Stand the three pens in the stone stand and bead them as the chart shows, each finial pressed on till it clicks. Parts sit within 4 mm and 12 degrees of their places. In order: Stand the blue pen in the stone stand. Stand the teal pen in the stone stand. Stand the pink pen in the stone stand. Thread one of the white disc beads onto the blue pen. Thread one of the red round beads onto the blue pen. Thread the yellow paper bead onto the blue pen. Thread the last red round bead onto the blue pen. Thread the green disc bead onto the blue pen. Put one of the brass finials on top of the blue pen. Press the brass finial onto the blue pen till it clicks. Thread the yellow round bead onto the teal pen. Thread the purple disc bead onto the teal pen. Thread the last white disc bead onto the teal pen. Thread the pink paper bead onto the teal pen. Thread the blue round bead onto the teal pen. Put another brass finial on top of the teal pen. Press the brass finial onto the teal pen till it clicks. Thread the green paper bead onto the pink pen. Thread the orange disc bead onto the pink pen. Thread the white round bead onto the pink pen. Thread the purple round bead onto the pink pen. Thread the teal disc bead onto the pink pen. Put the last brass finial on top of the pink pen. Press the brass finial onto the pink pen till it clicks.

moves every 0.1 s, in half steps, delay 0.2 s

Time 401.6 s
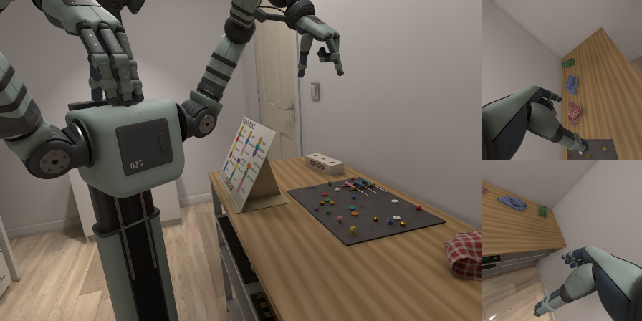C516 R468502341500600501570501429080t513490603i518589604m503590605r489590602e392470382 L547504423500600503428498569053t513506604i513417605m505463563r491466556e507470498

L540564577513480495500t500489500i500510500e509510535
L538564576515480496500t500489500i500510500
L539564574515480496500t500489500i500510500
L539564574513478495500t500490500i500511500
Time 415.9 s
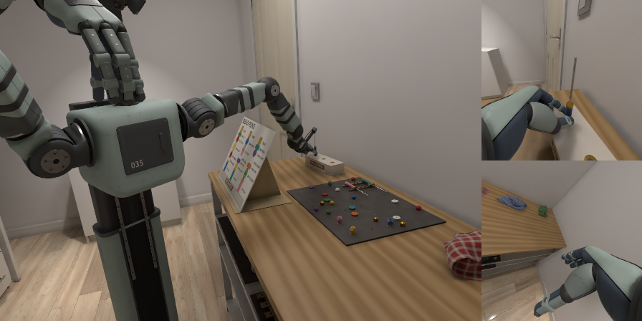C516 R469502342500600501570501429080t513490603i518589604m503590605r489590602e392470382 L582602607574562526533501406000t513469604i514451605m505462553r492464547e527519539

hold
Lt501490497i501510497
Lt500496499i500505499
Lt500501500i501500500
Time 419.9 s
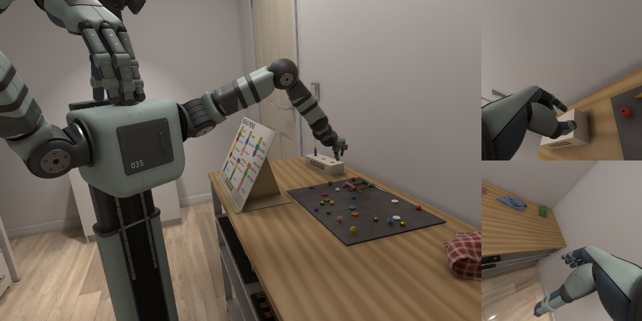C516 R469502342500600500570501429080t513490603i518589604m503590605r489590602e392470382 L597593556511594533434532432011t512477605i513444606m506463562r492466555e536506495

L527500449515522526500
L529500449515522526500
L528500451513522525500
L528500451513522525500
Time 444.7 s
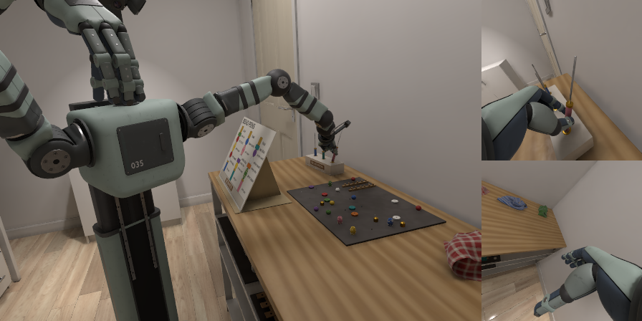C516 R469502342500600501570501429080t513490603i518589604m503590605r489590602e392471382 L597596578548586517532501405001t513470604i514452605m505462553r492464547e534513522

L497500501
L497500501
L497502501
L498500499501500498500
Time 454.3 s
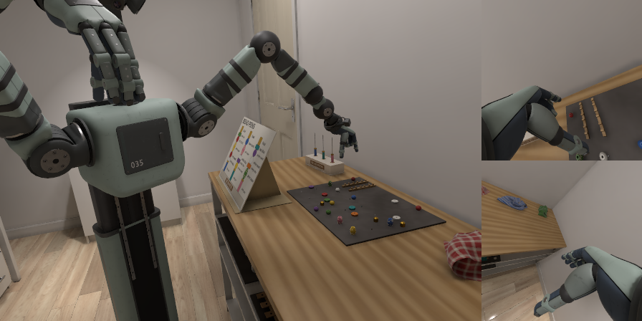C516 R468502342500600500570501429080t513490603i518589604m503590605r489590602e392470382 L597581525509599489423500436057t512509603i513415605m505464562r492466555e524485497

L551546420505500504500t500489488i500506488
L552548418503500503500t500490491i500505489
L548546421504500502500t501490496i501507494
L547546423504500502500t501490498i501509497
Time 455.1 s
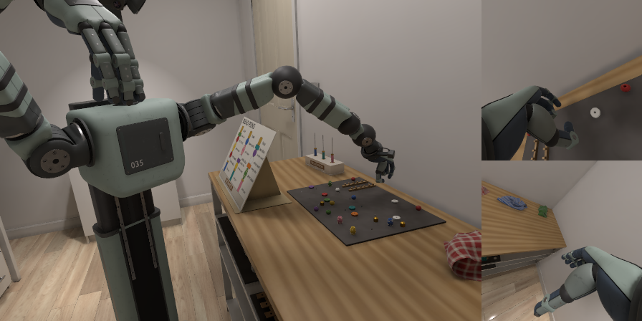C516 R469502342500600500570501429080t513490603i518589604m503590605r489590602e392470382 L618600495504600495423500436019t514482590i514438592m505464562r492466555e536513478

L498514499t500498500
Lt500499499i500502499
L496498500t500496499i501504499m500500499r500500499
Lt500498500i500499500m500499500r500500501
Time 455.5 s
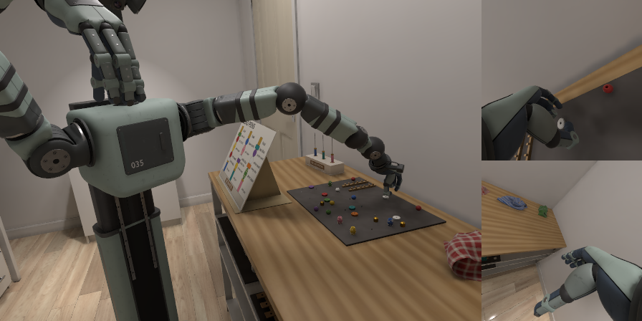C516 R469502342500600501570501429080t513490603i518589604m503590605r489590602e392470382 L620608491504600496423500436017t514482591i514441592m505464562r492466555e537522477

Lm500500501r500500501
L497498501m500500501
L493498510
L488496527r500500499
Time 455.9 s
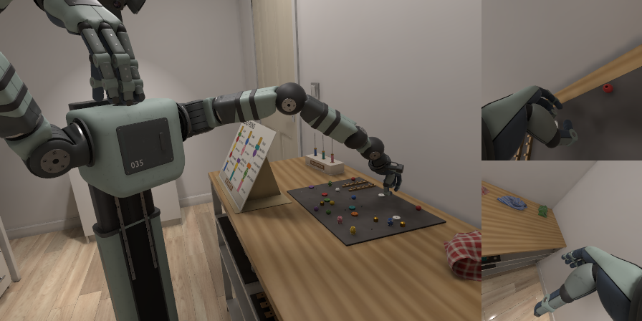C516 R469502342500600501570501429080t513490603i518589604m503590605r489590602e392470382 L620608490504600496423500436015t514480590i514442591m505463562r492466556e537522477

L483496543
L481496553
L482498551
L486498537
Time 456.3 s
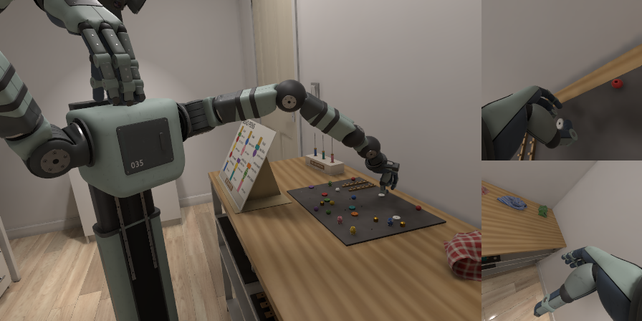C516 R469502342500600501570501429080t513490603i518589604m503590605r489590602e392470382 L618608497504600496423500436015t514480591i514441591m505463563r492466555e538518480

L490496522
hold
hold
hold
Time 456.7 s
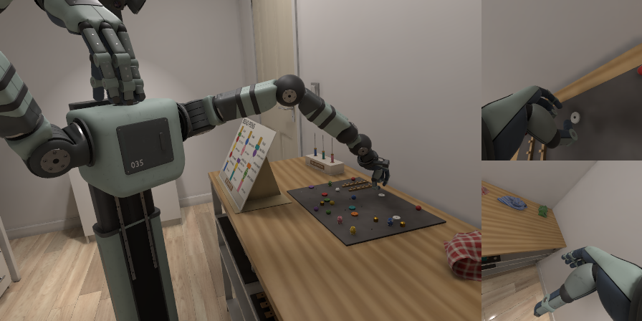C516 R469502342500600501570501429080t513490603i518589604m503590605r489590602e392470382 L616608504504600496423500436015t514480591i514441591m505463563r492466555e538517483

hold
L499510497
L502524496
L501530498
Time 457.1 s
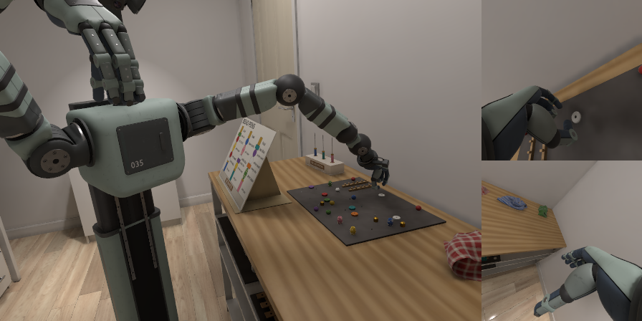C516 R469502342500600501570501429080t513490603i518589604m503590605r489590602e392470382 L616608504504600496423500436015t514480591i514441591m505463563r492466555e538516483

L501526498
L498520499
L497514501
L496508500
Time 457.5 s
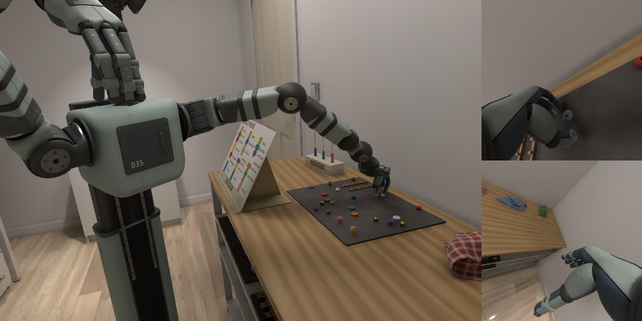C516 R469502342499600501570501429080t513490603i518589604m503590605r489590602e392470382 L617614503503600496423500436015t514480591i514441591m505463563r492466555e539522483

hold
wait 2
Lt500497500i500503500
Lt501495500i501505500
hold
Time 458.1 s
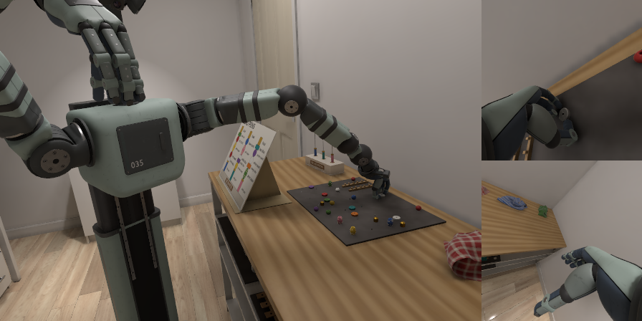C516 R469502342500600501570501429080t513490603i518589604m503590605r489590602e392470382 L617616503504600496423500436015t514480591i514441591m505463563r492466555e539524483

Li500505500
Li500505500
Lt500502499i500501499m500500499
Lt500499498i501502498m500500498r500500498
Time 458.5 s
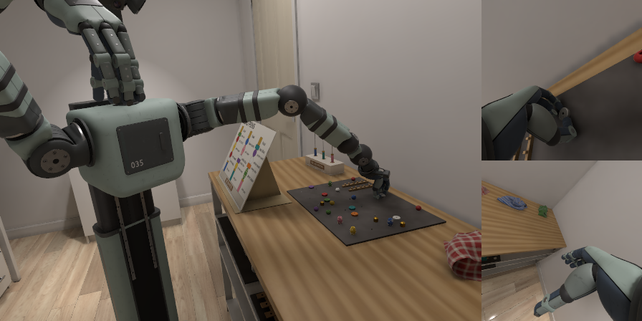C516 R469502342500600501570501429080t513490603i518589604m503590605r489590602e392470382 L617616503504600496423500436008t515476591i515446592m505463563r492466555e539524483

Lm500500497
Lt500496499i500503499m500500497r500500497
Lm500500497
Li500504499m500500497r500500498
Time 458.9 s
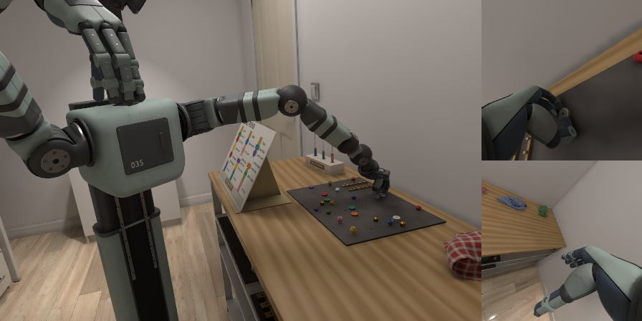C516 R469502342500600501570501429080t513490603i518589604m503590605r489590602e392470382 L617616503504600496423500436008t515476590i515447591m505463560r492466553e539524483

Lr500500498
Lt500496499m500500497r500500498
L497494501r500499498
L497486501
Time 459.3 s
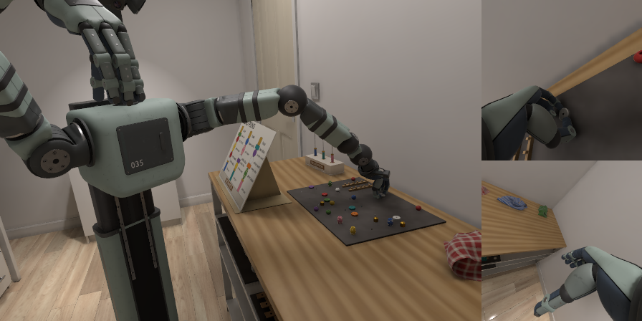C516 R469502342500600501570501429080t513490603i518589604m503590605r489590602e392470382 L617616503504600496423500436008t515476590i515447591m505463557r492466551e539524483

L497470501
L497454503
L490440522m500499499r500499499
L479434552500498500500
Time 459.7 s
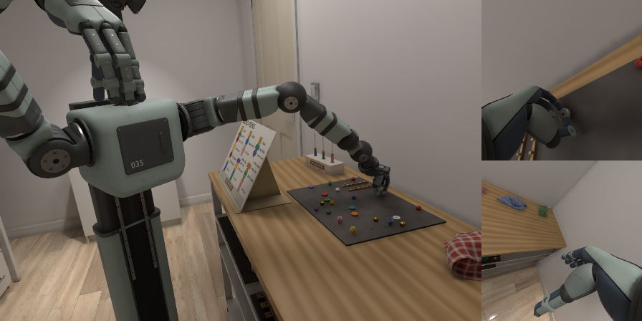C516 R469502342499600501570501429080t513490603i518589604m503590605r489590602e392470382 L617612503504600496423500436008t514475590i515447591m505463555r492465549e539522483

L472434577500496500500
L467440590500494500500
L466446597500494500500e484452541
L465448598500494500500
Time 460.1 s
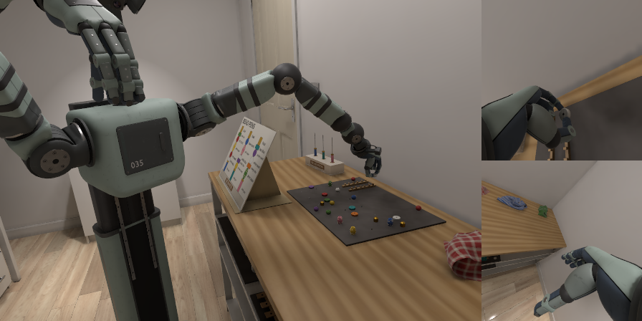C516 R469502342500600501570501429080t513490603i518589604m503590605r489590602e392470382 L613599515504600496424500435008t514475590i515447591m505462554r492464548e537509488

L467446595
L465446594500496500500
L463446598502494501500
L463446598502494501500
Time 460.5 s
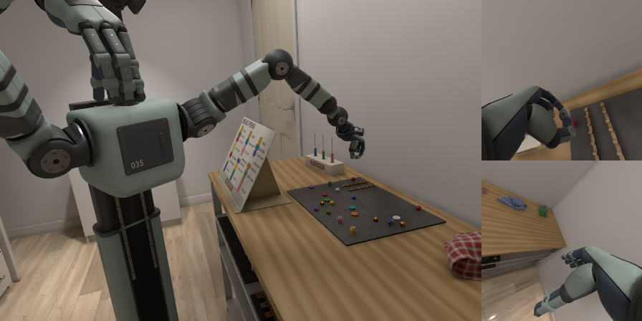C516 R469502342499600501570501429080t513490603i518589604m503590605r489590602e392470382 L606588536504600496426500432008t514475590i515447591m505462554r492464548e533498499

L465450598500496500500
L464456600500496500500
L463464604500494500500
L463474604500494500500
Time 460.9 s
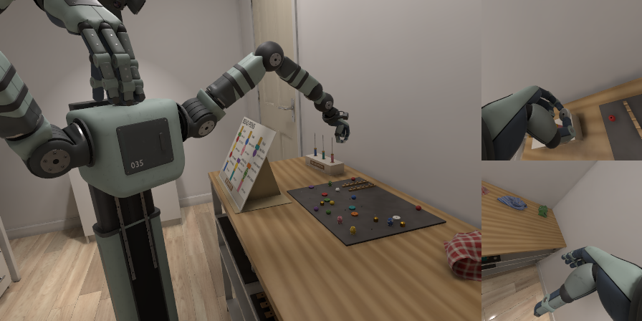C516 R469502342500600501570501429080t513490603i518589604m503590605r489590602e392470382 L598578558504600496429500430008t514475590i515447591m505462554r492464548e528492509

L462482606501494498500
L459490607e493522551
L459494607502496501500e502534545
L461496607500494500500e506546546
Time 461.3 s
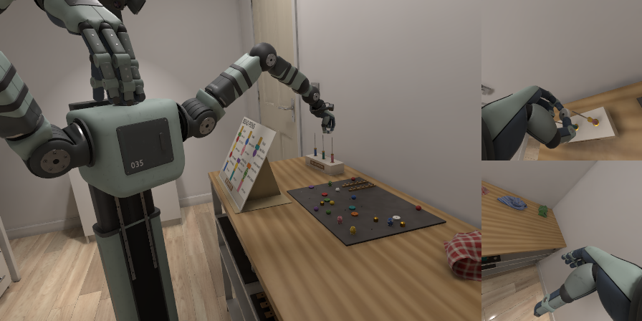C516 R469502342500600501570501429080t513490603i518589604m503590605r489590602e392470382 L591574580504600496432500427008t514475590i515447591m505462554r492464548e523491522

L464498602e501552551
L466498592500496500500e498556554
L473504567e496548544
L483516538
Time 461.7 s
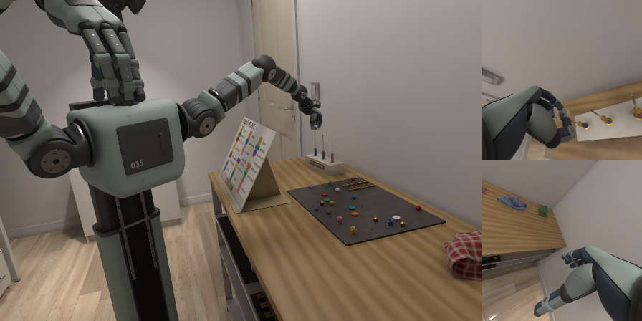C516 R469502342499600501570501429080t513490603i518589604m503590605r489590602e392470382 L583573603504600496434500425008t514475590i515447591m505462554r492464548e524500532

L491516516
L496506505
hold
hold
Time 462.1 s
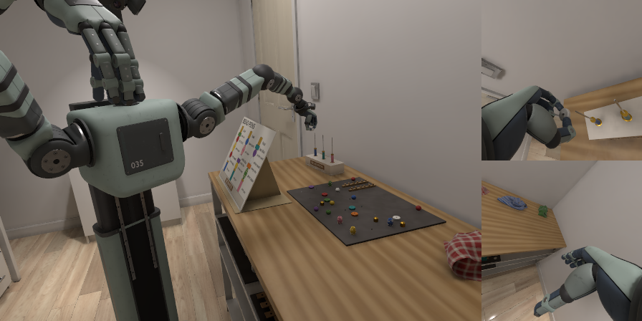C516 R469502342500600501570501429080t513490603i518589604m503590605r489590602e392471382 L580576610504600497435500424008t514475590i515447591m505462554r492464548e523508539

hold
hold
L504502491
L512506483
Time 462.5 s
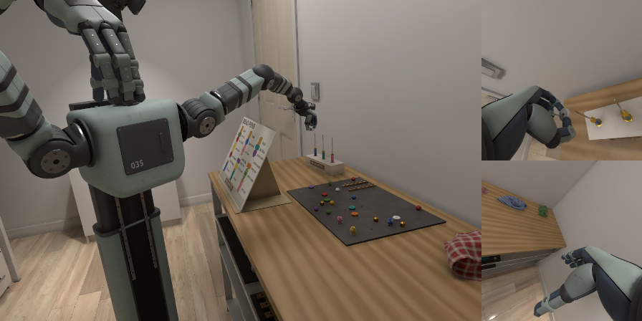C516 R469502342500600501570501429080t513490603i518589604m503590605r489590602e392471382 L580576610504600497435500424008t514475590i515447591m505462554r492464548e523508539

L511506485
L505508493
L499508497
L497508501
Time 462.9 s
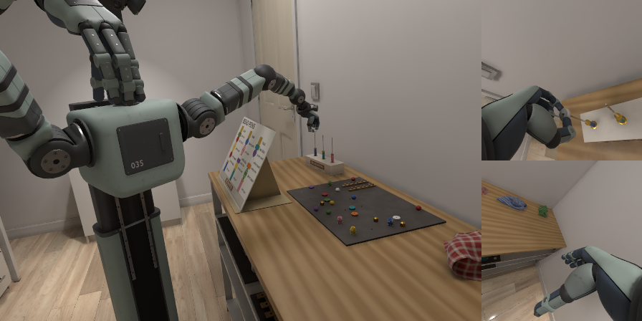C516 R469502342499600501570501429080t513490603i518589604m503590605r489590602e392471382 L583578608504600497435500424008t514475590i515447591m505462554r492464548e524508538

L497512501
L497520501
L497530501
L497536501
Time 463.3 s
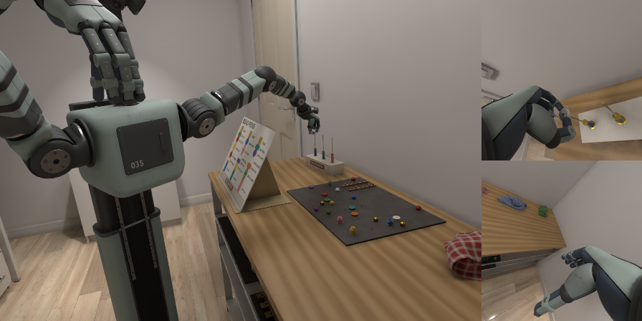C516 R468502342500600500570501429080t513490603i518589604m503590605r489590602e392471382 L583581608504600497435500424008t514475590i515447591m505462554r492464548e524509538

L497538501
L497538503
L497532503
L496526500
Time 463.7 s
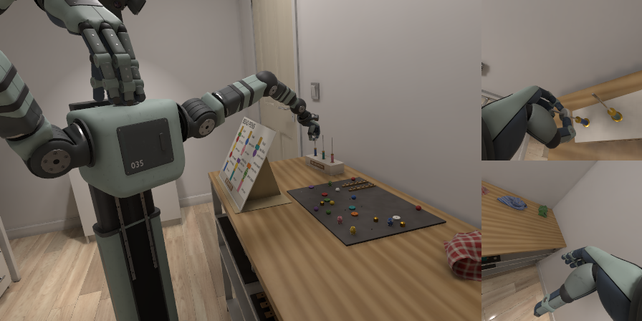C516 R469502342500600501570501429080t513490603i518589604m503590605r489590602e392471382 L583589608504600497435500424008t514475590i515447591m505462554r492464548e525514539

L496514500
hold
L498498499
hold
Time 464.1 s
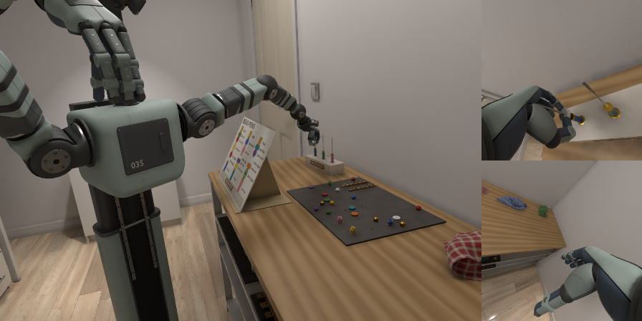C516 R469502342500600501570501429080t513490603i518589604m503590605r489590602e392471382 L583594608504600497435500424008t514475590i515447591m505462554r492464548e525517540

Lt500497499
Lt500499500i500501500
Lt500501500i500499500
hold
Lt500501500i500499500
Lt500503500i500496500m500501502r500501502
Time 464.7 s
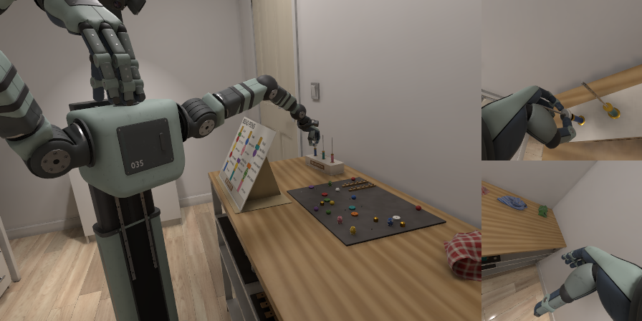C516 R469502342500600501570501429080t513490603i518589604m503590605r489590602e392471382 L583594608504600497435500424009t514476590i515447591m505462554r492464548e525517540

Lt499504500i499495500m500501504r500501504
Lm500501506r500501505
Lt500501500m500500505r500501504
Lm500500504r500501503
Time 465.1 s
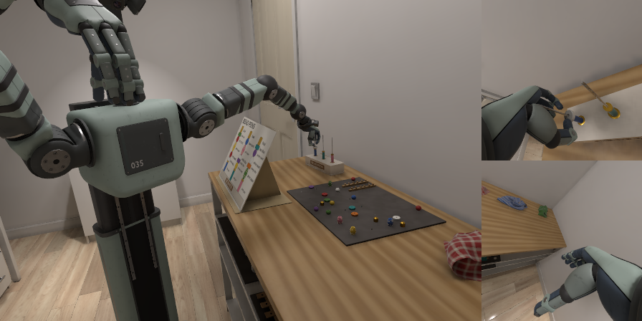C516 R469502342500600501570501429080t513490603i518589604m503590605r489590602e392471382 L583594608504600497435500424014t514480590i514442591m505464558r492466552e525517540

hold
Lr500500501
L497494501
L496474500
L496448498
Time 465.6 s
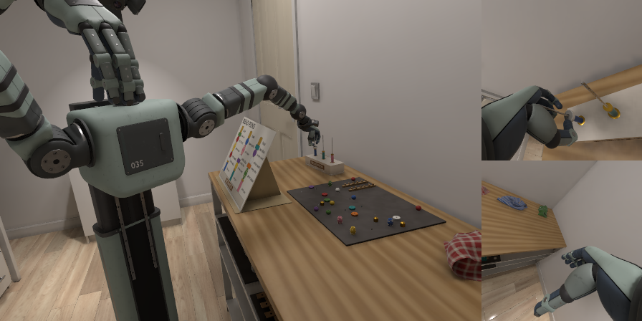C516 R469502342500600501570501429080t513490603i518589604m503590605r489590602e392471382 L583594608504600497435500424015t514480590i514442591m505464562r492466555e525517541

L496422498
L499412493
L511430465498500499500
L523458434497500497500
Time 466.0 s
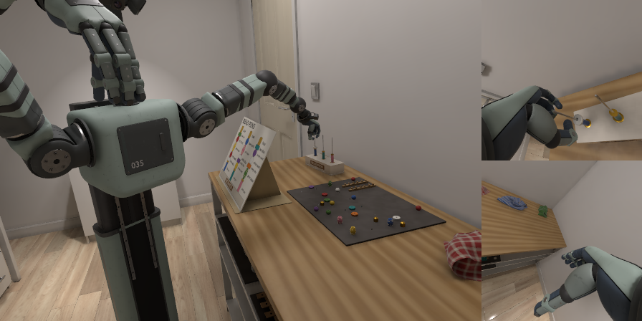C516 R469502342499600501570501429080t513490603i518589604m503590605r489590602e392471382 L583584608504600497435500424015t514480590i514442591m505464562r492466555e525512539

L533482410497500497500
L536494398497500497500
L536502394497500497500
L535504397495500496500
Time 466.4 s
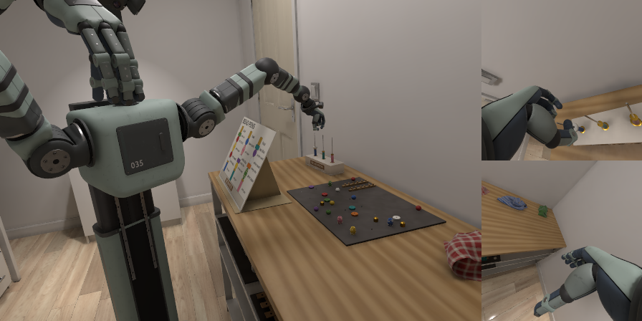C516 R468502342500600500570501429080t513490603i518589604m503590605r489590602e392471382 L588574596506600495435500424015t514480590i514442591m505464562r492466555e527502528

L533516401495500496500e518496434
L534530403495500496500
L531550411
L527566420497500497500
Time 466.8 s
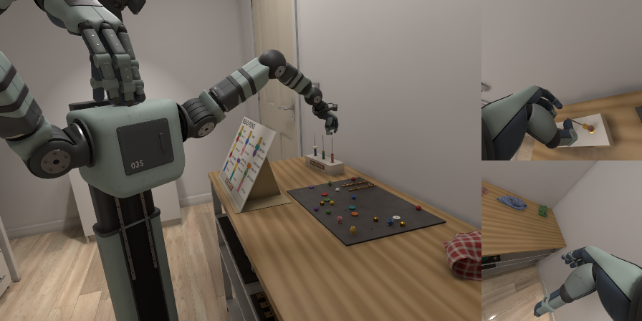C516 R469502342500600501570501429080t513490603i518589604m503590605r489590602e392470382 L596576574509599493435500424015t514480590i514442591m505464562r492466555e531498513

L524578432495500496500
L519584443495500496500
L514586454497500497500
L509578465497500497500
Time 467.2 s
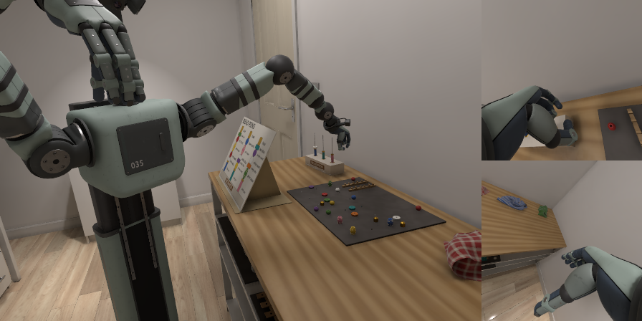C516 R469502342499600501570501429080t513490603i518589604m503590605r489590602e392470382 L603589556511599491435500424015t514480590i514442591m505464562r492466555e535504504

L504558480
L500538491
L497518497
hold
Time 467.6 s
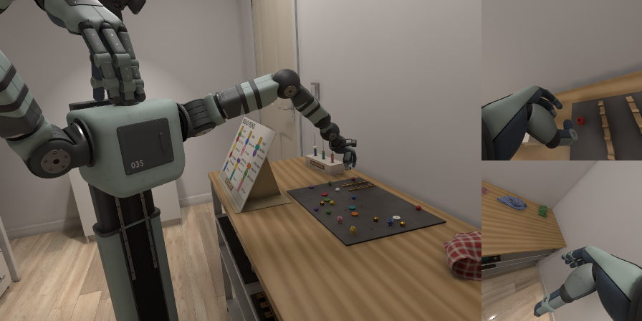C516 R469502342499600501570501429080t513490603i518589604m503590605r489590602e392470382 L606606548513598489435500424015t514480590i514442591m505464562r492466555e539514502

hold
L500508496t500498500i500502500
L503522493
L503526493t500496499i500504499m500500498r500500498
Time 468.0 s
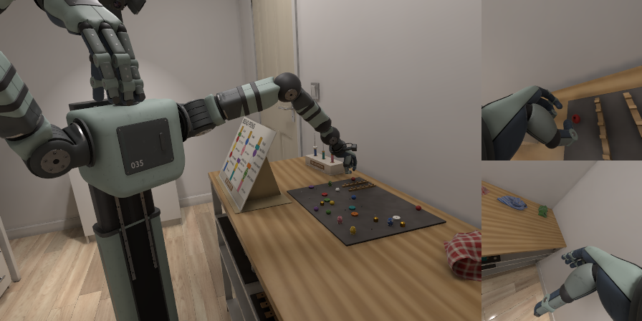C516 R468502342500600501570501429080t513490603i518589604m503590605r489590602e392470382 L606609547513598489435500424014t514480590i514442591m505464562r492466555e539517503

L500524496t500501500i500501500m500500501r500500501
L498520499t500498499i500502499m499500500r499500500
L497514501t500500501i500499501m500500501r500500501
L498506499
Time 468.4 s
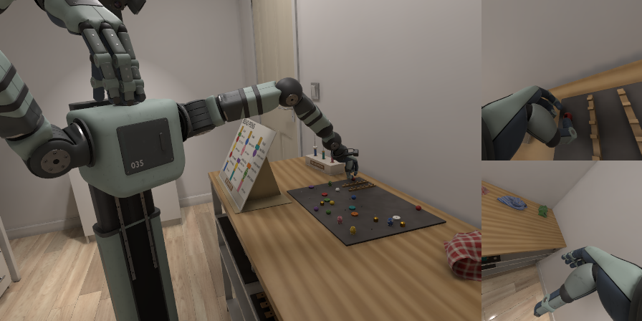C516 R469502342499600501570501429080t513490603i518589604m503590605r489590602e392470382 L607614546513598489435500424010t514477590i514445591m505464561r492466554e540520503

L496500498
Lt500501500
hold
Lt500498500i500502500
